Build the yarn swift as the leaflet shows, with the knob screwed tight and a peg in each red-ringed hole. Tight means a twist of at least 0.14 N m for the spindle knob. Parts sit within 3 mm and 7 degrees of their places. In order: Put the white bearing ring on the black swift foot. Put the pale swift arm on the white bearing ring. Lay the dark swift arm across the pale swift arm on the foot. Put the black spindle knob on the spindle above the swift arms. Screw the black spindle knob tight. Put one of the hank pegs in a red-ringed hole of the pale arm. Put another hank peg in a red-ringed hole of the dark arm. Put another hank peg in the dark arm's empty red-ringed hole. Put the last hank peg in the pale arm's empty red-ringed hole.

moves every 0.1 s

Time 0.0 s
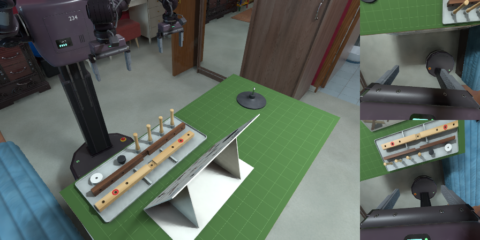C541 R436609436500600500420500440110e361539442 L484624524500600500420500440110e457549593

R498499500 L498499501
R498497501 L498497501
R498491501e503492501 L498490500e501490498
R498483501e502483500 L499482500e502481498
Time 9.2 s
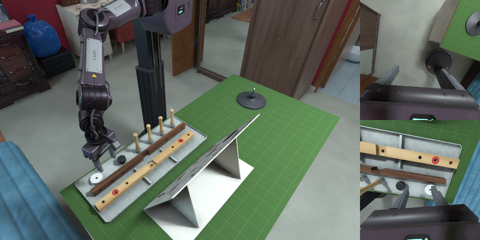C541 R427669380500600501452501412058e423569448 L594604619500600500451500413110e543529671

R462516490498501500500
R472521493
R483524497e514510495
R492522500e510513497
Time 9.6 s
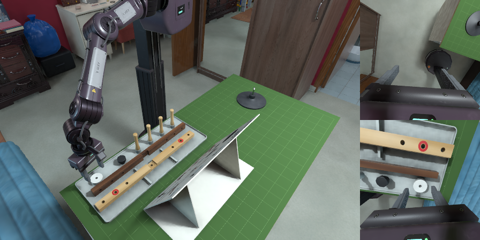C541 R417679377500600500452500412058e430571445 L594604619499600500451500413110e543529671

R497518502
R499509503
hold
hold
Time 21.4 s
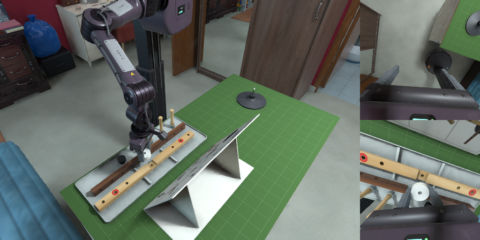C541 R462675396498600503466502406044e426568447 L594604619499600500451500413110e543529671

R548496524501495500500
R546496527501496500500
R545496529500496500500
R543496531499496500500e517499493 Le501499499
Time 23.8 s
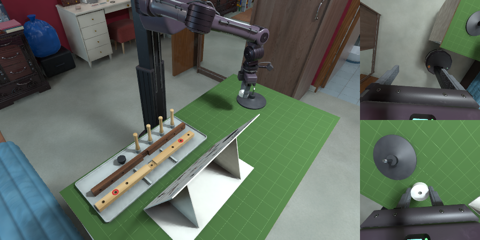C541 R577665487498600499505499400044e513567461 L595604619499600500451500413110e542529672

R534494539501494499500
R532496538500494499500
R530497535500494498500
R522502528501496498500
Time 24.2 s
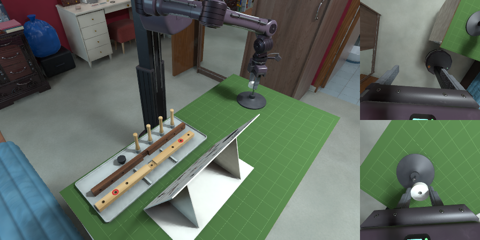C541 R590664502499600499513500401044e525568478 L595604619499600500451500413110e542529671

R514505519501497499500
R507506509
R502506502
R499504499
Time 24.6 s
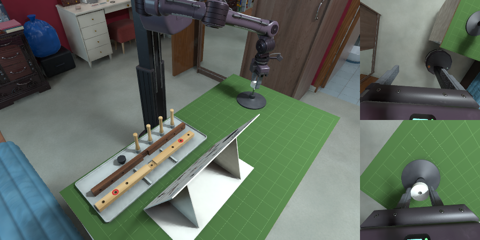C541 R594667507500600500516500401044e529571485 L595604619499600500451500413110e542529671

hold
R498499500
hold
hold
hold
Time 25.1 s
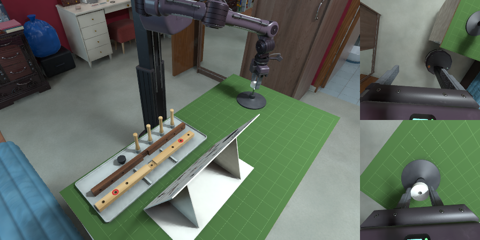C541 R594668507500600500516500401044e529571485 L595604619499600500451500413110e542529671

R497499499
R496499498
hold
hold
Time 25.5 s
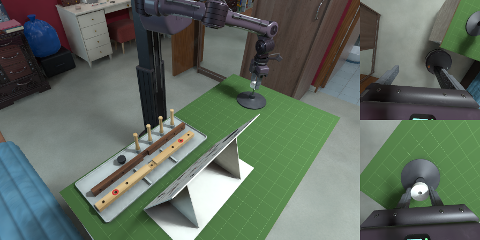C541 R594668507500600500516500401044e528571484 L595604619499600500451500413110e542529671

hold
R499501500
R499503499
R498505499
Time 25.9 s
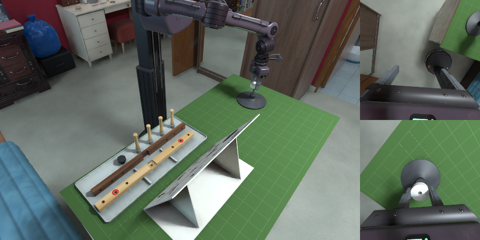C541 R594668507500600500516500401044e528571485 L595604619499600500451500413110e542529671

R499506499
R499507499
R498508500
R497509500
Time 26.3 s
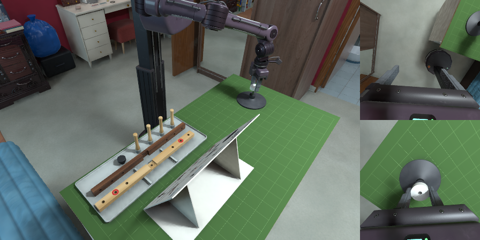C541 R594672507500600500516500401044e529574486 L595604619499600500451500413110e542529671

R498510500
R498511500
R498511500
R498511500
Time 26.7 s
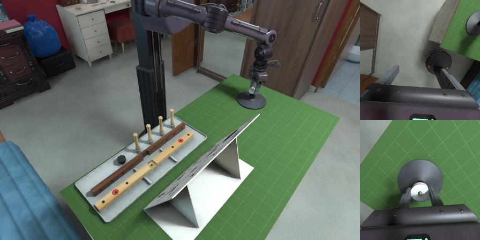C541 R594677507500600500516500401044e529577488 L595604619499600500451500413110e542529671

R498510500
R498508500
R498505500
hold
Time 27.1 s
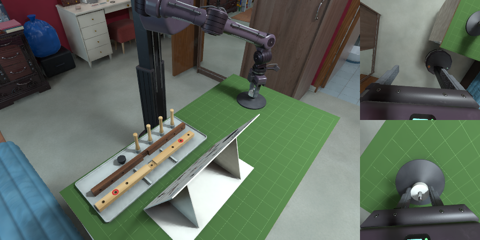C541 R594681507500600500516500401044e529579489 L595604619499600500451500413110e542529671

hold
R498500500500500500514
R498500500500500500512
hold
hold
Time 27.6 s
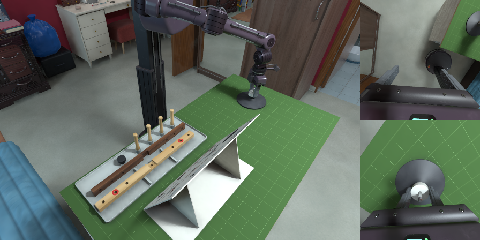C541 R594681507500600500516500401044e529579490 L595604619499600500451500413110e542529671

hold
hold
hold
hold
R497498499
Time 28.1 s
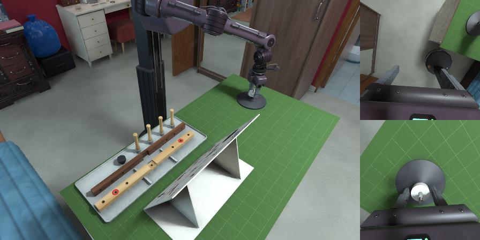C541 R594681507500600500516500401056e529580490 L595604619499600500451500413110e542529671

R498493499
R498487499e502489500
R497479499e502484496
R495473497499499500500e499484492
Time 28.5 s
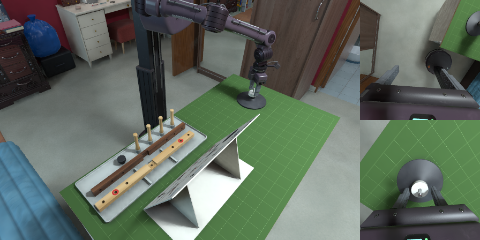C541 R594676507500600500516500401056e529575487 L595604619499600500451500413110e542529671

R490475489500498500500
R484480480500496501500
R476486470499494502500
R470492462499492503500
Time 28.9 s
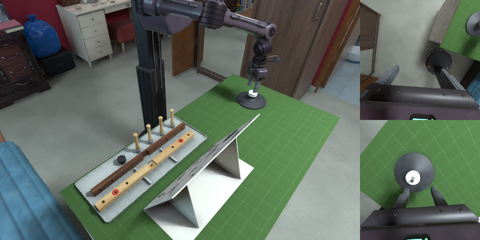C541 R588667498499600499522499402056e524568476 L595604619499600500451500413110e542529671

R467495458499491503500
R466496457499491503500e478489471 Le502499498
R466497456499491503500e478488475
R465497457499491503500
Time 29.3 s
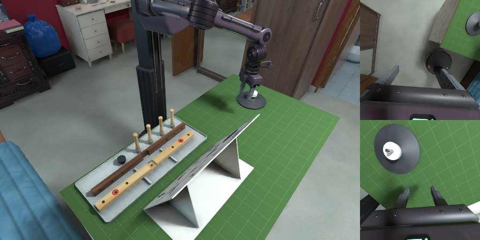C541 R574665479494600497535499406056e514563462 L595604619499600500451500413110e542529671

R464498459500491502500
R464500460500491501500
R462502461501492499500
R460504464502492498500e462494478
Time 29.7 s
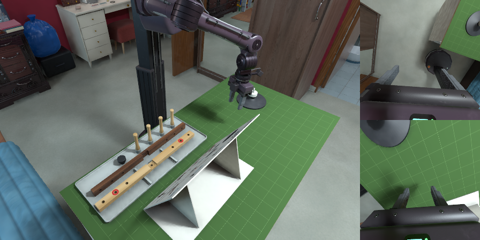C541 R558666461494600496548500412056e498561450 L595604619499600500451500413110e542529671

R458505466502492497500
R458505468502492497500
R458505467502492497500e452508484
R458504467501493498500e453511488
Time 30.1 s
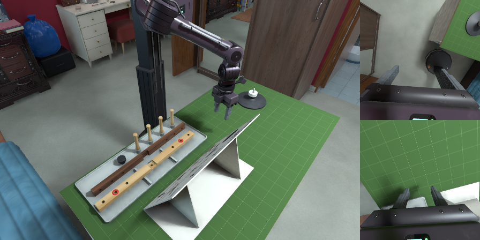C541 R540668446499600499558500419056e477561441 L595604619499600500451500413110e542529671

R456503468501494499500e453511492
R456501469501495499500e456506496
R456499469500496499500
R456499470500497500500
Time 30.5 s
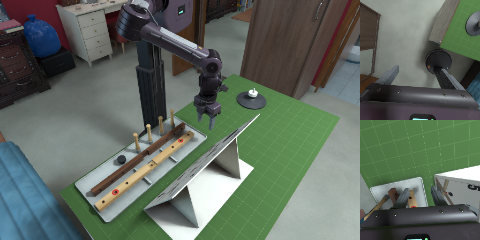C541 R521669432501600500565500424056e456563439 L594604619499600500451500413110e542529671

R455499471500497501500e463508504 Le502498498
R456498470499497500500
R454499469499497500500
R455499470500497500500
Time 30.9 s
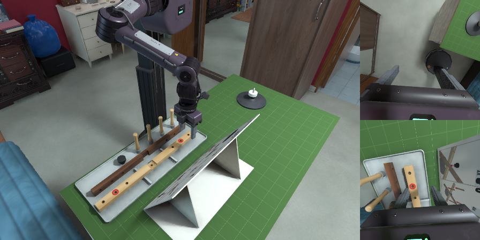C541 R501669418501600500568499427056e439566442 L594604619499600500451500413110e542528671

R456498471500497501500
R457499471500497501500
R460503473500497500500
R465507477499497500500
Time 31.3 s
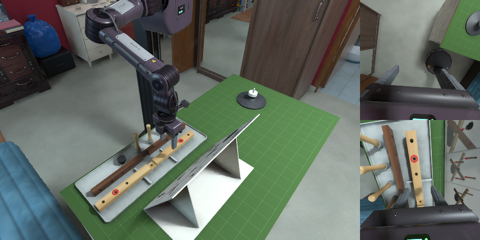C541 R482669405500600501572500430056e429568445 L594604619499600500451500413110e542528671

R474514483
R484520490500499500500
R492521496
R498517500
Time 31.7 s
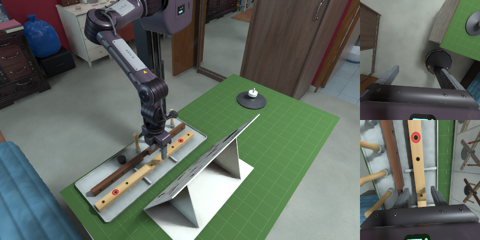C541 R474676399500600501573500432056e431568445 L594604619500600500451500413110e542528671

R500508501499500500500
R500501502
hold
hold
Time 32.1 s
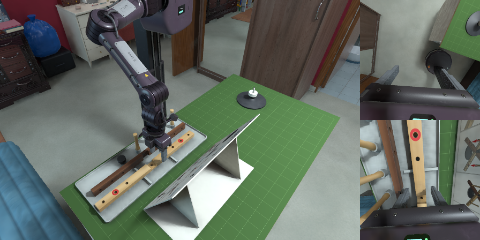C541 R474680399500600500573500432056e431569445 L594604619499600500451500413110e542528671

hold
hold
R501499501
R502499502
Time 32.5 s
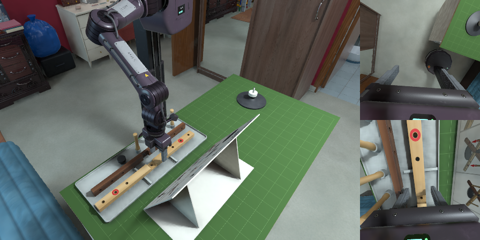C541 R475680399500600500573500432056e432569445 L594604619499600500451500413110e542528671

hold
hold
R499503501500500500490
R499507501
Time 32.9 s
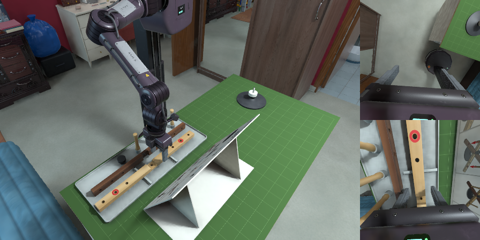C541 R475680400500600500573500432056e432569444 L594604619499600500451500413110e542528671

R499511501
R499512500
R500511500
R500508501
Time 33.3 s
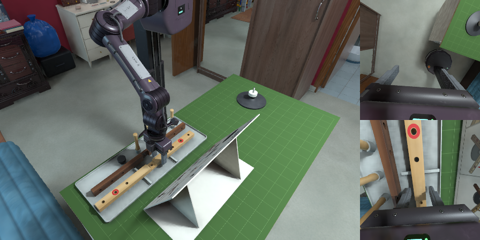C541 R475686399500600500573500432046e435570443 L594604619499600500451500413110e542528671

R499504502
hold
hold
hold
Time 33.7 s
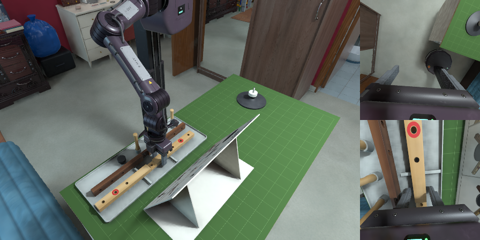C541 R475687400500600500573500432046e436570443 L594604619499600500451500413110e542528671

R500499501500500500460
R500499501500500500460
R499499501500500500460
R499499501500500500460
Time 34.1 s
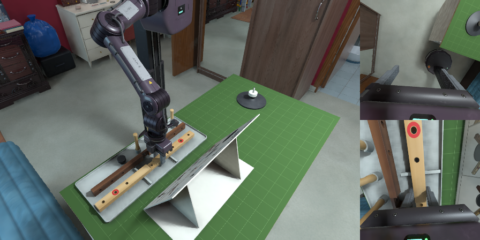C541 R475687400500600500573500432030e436570443 L594604619499600500451500413110e542528671

R499499501500500500470
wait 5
R499498501
R499496501
R500492500
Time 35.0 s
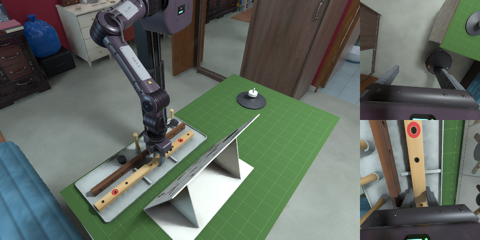C541 R475686400500600500573500432029e435570443 L594604619499600500451500413110e542528671

R500486501
R500480502
R500475501
R500474501
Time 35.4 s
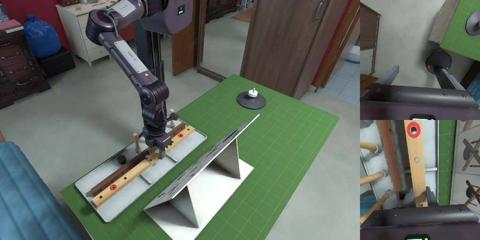C541 R475677399500600500573500432029e431569445 L594604619499600500451500413110e542528671

R500478501
R499483501
hold
R500497501
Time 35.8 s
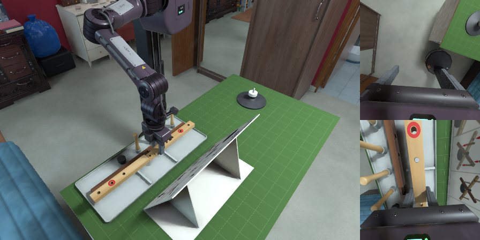C541 R475672399500600500573500432029e428568446 L594604619499600500451500413110e542528671

R500498501
hold
R500498501499500500500
hold
R501497503499499500500
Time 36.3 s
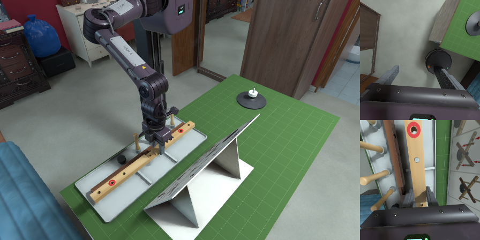C541 R475672399500600500573500432029e428568446 L594604619499600500451500413110e542528671

R504493505497496499500
R507487508495492498500
R511482513494489498500
R514479516493487497500
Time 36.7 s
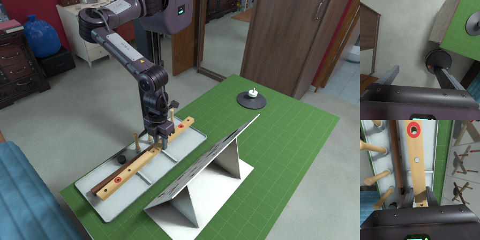C541 R478667403503600494580494441029e423568449 L594604619499600500451500413110e542528671

R516478517492485496500
R517477517492484496500
R518476517492484497500
R518476517492485497500
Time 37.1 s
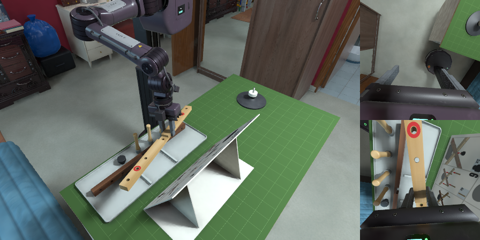C541 R486657410511598483592483464029e415569454 L594604619499600500451500413110e542528671

R517476517492485496500
R517476517492484496500
R517475517492484496500
R518477518492484496500
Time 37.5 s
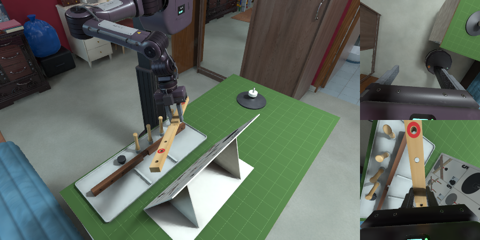C541 R493648416520595476596476486029e410569458 L594604619499600500451500413110e542528671

R518479519492484497500e495503505
R520483520492484499500e500504500
R521489521493484501500
R523494522494484502500
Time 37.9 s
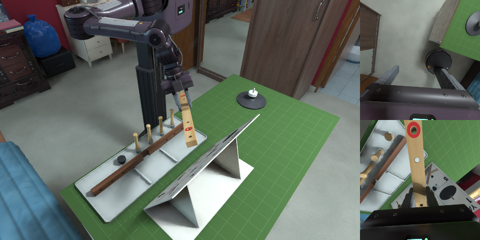C541 R503640426530591470595474517029e409570458 L594604619500600500451500413110e543528671

R524499524495484504500
R525501524495484505500
R525502524495483505500
R525501524495483505500
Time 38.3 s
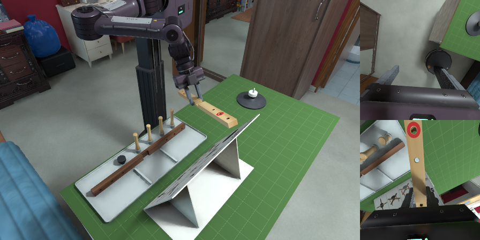C541 R514640436531590471589483543029e419568451 L595604619499600500451500413110e543528671

R524501525495484506500
R524501525495484505500
R525501524495483505500
R525501525495483505500
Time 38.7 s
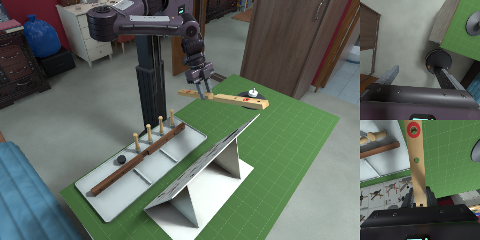C541 R526641447531591473576494565029e435566443 L594604619499600500451500413110e542528671

R524501525494484505500e545492488
R523501523495484505500
R520500521497484506500
R516499519500484506500
